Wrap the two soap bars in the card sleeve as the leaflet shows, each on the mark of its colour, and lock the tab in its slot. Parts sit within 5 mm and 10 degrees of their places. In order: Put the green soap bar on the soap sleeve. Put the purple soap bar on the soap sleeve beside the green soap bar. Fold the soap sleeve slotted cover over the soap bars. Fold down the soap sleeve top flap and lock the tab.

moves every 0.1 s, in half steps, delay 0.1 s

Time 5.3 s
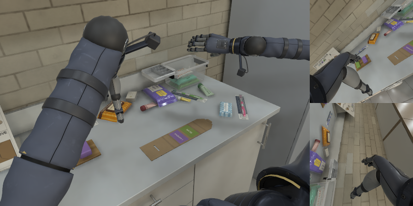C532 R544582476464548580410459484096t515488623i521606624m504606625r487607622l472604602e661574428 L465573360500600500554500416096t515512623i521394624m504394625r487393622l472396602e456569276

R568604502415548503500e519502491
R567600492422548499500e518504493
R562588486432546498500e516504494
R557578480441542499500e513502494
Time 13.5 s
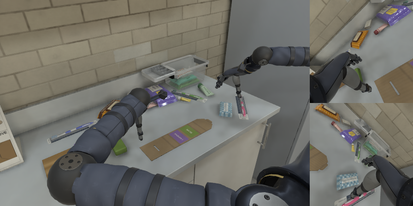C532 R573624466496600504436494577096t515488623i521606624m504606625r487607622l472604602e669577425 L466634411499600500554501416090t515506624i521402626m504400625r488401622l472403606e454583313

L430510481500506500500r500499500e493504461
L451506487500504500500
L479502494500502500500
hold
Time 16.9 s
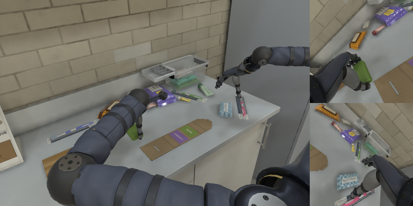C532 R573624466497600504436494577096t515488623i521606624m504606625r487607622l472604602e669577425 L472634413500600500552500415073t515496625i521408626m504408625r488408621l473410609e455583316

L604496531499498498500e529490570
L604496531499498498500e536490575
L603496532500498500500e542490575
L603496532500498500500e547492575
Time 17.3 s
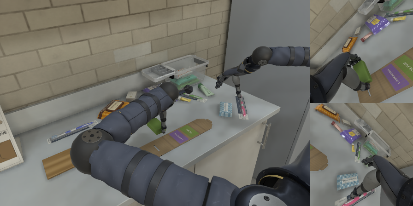C532 R573624466497600504436494577096t515488623i521606624m504606625r487607622l472604602e669577425 L494633420500600500553500415073t515496625i521408626m504408625r488408621l473410609e462581332

L601496531500498500500e554492575
L601498531500498500500e558498572
L594502529500498500500e562498568
L565522520
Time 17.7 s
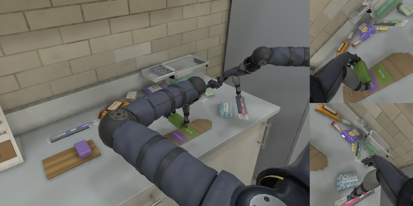C532 R573624466497600504436494577096t515488623i521606624m504606625r487607622l472604602e669577425 L516633427500600500555500416073t515496625i521408626m504408625r488408621l473410609e473580348

L533540508
L510530502
hold
hold
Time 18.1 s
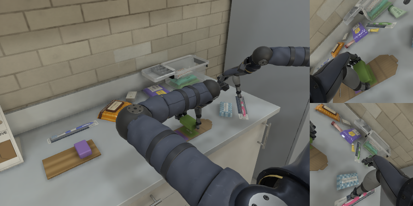C532 R573624466496600504436494577096t515488623i521606624m504606625r487607622l472604602e669577425 L526639430500600500555500417073t515496625i521408626m504408625r488408621l473410609e480582354

hold
hold
L500500500t500482499m501506500r500504500
L500508500500498500500
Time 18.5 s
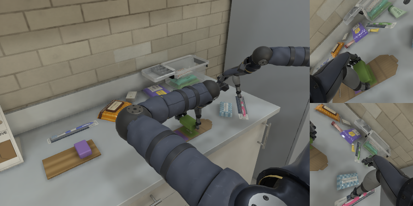C532 R573623466496600504436494577096t515488623i521606624m504606625r487607622l472604602e669577425 L526639430500600500555500417073t515496625i521408626m504408625r488408621l473410609e480582354

L503522497
L503532497
L500532497
L499524498
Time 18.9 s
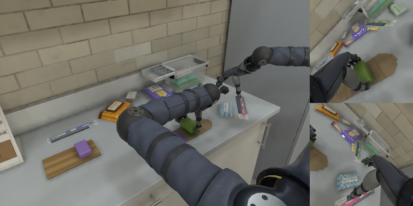C532 R573623466496600504436494577096t515488623i521606624m504606625r487607622l472604602e669577425 L526643430500600500556500417073t515496624i521408626m504408625r488408621l473410609e480585355

L499516498
L500510500t500491500i500504500m500503500r500502500
Lt500499500i500500501m500501500r500501500
Lt500501500i500498500m500498500r500498500l500498500
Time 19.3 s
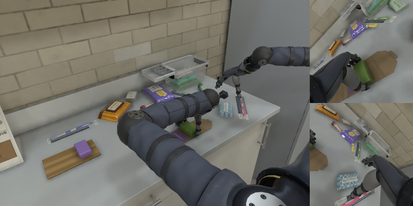C532 R573623466496600504436494577096t515488623i521606624m504606625r487607622l472604602e669577425 L526647430500600500556500417074t515497624i521408626m504408625r487408621l473410609e480587355

Lt500502500i500497500m500497500r500497500l500497499
Lt500503500i500496500m500496500r500496500l500496499
Lt500509500i500492500m500493500r500492500l500492497
Lm500494500r500493500l500491496
Li500497500
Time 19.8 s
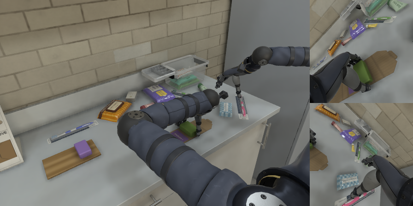C532 R573624466496600504436494577096t515488623i521606624m504606625r487607622l472604602e669577425 L526647430500600500556500417085t515502624i521402626m504403625r487403622l472405607e480587355

Lm500498500
hold
hold
hold
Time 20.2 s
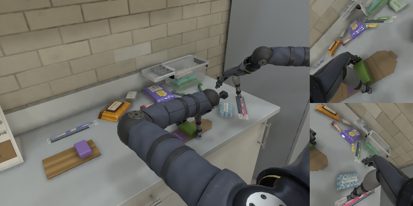C532 R573624466496600504436494577096t515488623i521606624m504606625r487607622l472604602e669577425 L526647430500600500556500417094t515508624i521400626m504399625r487398621l472399604e480587355

L500470500e497480497
L499440498e499462496
L495430497e494462490
L483440493e490470485
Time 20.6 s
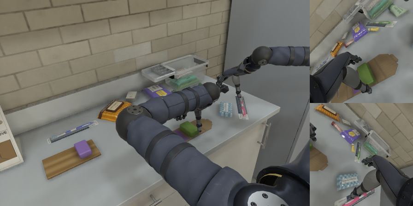C532 R573624466497600504436494577096t515488623i521606624m504606625r487607622l472604602e669577425 L526639430500600500556500417094t515508624i521400626m504399625r487398621l472399604e480583355

L457456490e474474470
L432480483
L412494478
L403500474
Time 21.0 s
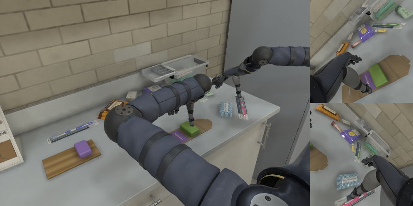C532 R573623466496600504436494577096t515488623i521606624m504606625r487607622l472604602e669577425 L515631427500600500556500417094t515508624i521400626m504399625r487398621l472399604e474578349

L400502473
L401502475e456502432
L401502475
L401502475
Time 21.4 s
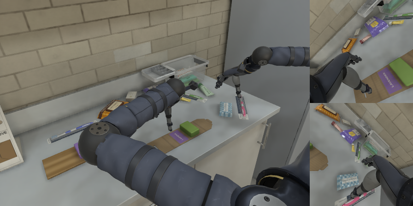C532 R573624466496600504436494577096t515488623i521606624m504606625r487607622l472604602e669577425 L493632422500600500556500417094t515508624i521400626m504399625r487398621l472399604e464580334

L401504475
L400504473
L400502473e480502443
L401502475
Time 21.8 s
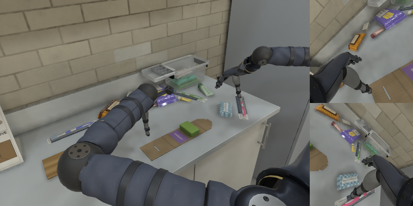C532 R573623466496600504436494577096t515488623i521606624m504606625r487607622l472604602e669577425 L472632416500600500556500417094t515508624i521400626m504399625r487398621l472399604e457583321

L401502475
L401502475
L400502473
L400502473501498502500e494502468
